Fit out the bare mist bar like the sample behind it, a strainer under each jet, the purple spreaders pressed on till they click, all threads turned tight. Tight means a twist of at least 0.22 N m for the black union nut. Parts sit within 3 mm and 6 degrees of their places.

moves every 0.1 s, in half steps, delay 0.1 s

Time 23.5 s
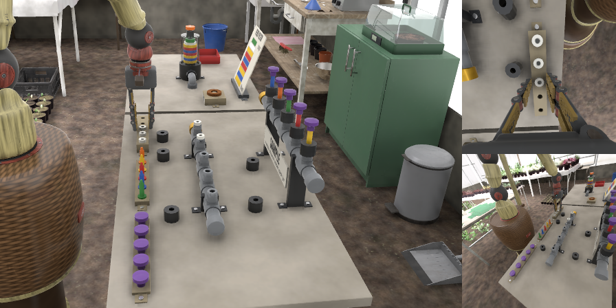C527 R440659611500600500401500486033e406503562

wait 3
R499496498500500500496
hold
hold
R499488498
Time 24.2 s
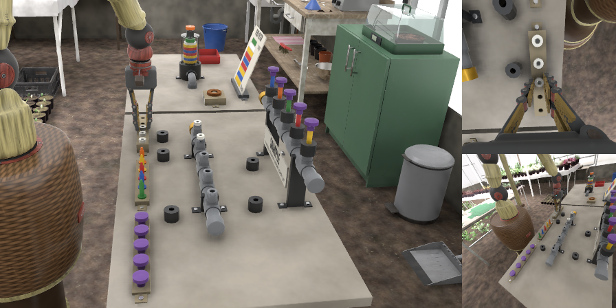C527 R440659611500600500401500486020e406503562

R497478497
R496466499
R499458496
R510456486
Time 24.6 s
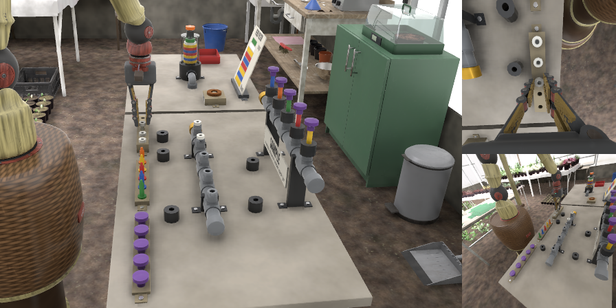C527 R440654611500600500401500485020e404501560

R522458471
R539462446
R555466426
R563472413
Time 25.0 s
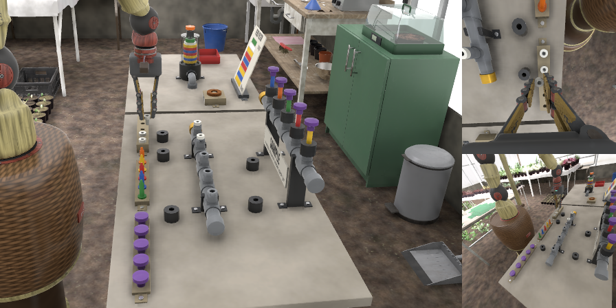C527 R447646603499600501401500485020e403497552

R565476412
R565476412
R567476414
R567476412
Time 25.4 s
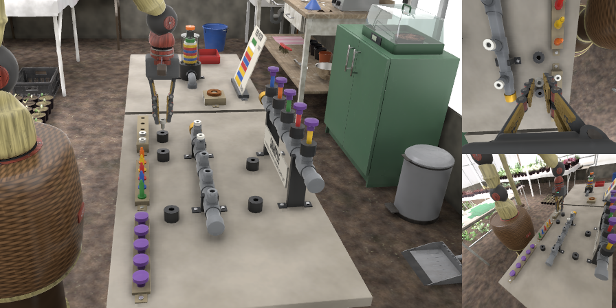C527 R462641584499600501401499485020e407494542

R565478412
R565478412
R565478414
R564478418
